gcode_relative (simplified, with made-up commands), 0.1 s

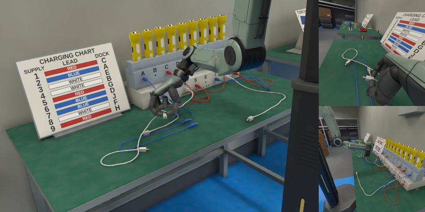R 451 -9 55, -28 33 -90, 77 64 0, 0, tips 22 43 128, 24 71 130, 8 54 76, -14 51 67. Base. Camera -315 828 599, 63 -67 -40, -75 -66 -7

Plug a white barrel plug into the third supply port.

G91 G1 X5.9 Y-14.7 Z-0.6 A0.1 B0.0 C-8.7 S0.0
